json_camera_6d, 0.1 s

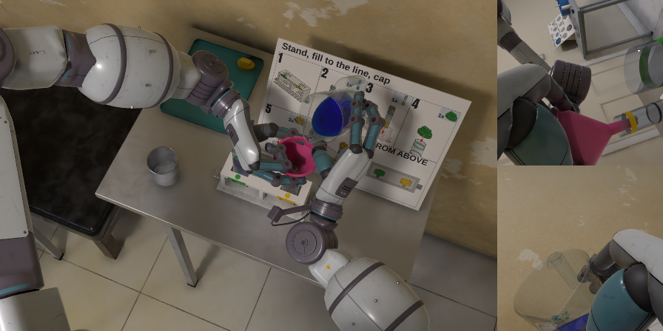R 173 -97 1112, -5 -90 42, 68 -34 -64, 83, tips 22 5 153, 29 113 158, 6 105 154. L 99 -12 1165, 94 21 26, 9 -90 43, 45, tips 21 -12 153, 21 -101 155, 9 -55 79. Camera 1281, -1 -42 -91
{"right": {"position": [0.173, -0.097, 1.112], "rotation": [-0.727, -0.256, -0.637, 0.684, -0.341, -0.644], "gripper": 0.083, "thumb": [0.022, 0.005, 0.153], "index": [0.029, 0.113, 0.158], "middle": [0.006, 0.105, 0.154]}, "left": {"position": [0.099, -0.012, 1.165], "rotation": [-0.322, 0.388, 0.864, 0.086, -0.897, 0.434], "gripper": 0.045, "thumb": [0.021, -0.012, 0.153], "index": [0.021, -0.101, 0.155], "middle": [0.009, -0.055, 0.079]}}

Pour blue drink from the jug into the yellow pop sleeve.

{"right": {"position": [0.173, -0.097, 1.109], "rotation": [-0.756, -0.215, -0.618, 0.652, -0.336, -0.680], "gripper": 0.068, "thumb": [0.026, 0.042, 0.150], "index": [0.029, 0.104, 0.159], "middle": [0.006, 0.094, 0.153]}, "left": {"position": [0.099, -0.012, 1.165], "rotation": [-0.322, 0.387, 0.864, 0.086, -0.897, 0.434], "gripper": 0.030, "thumb": [0.022, -0.022, 0.153], "index": [0.022, -0.092, 0.155], "middle": [0.009, -0.055, 0.079]}}
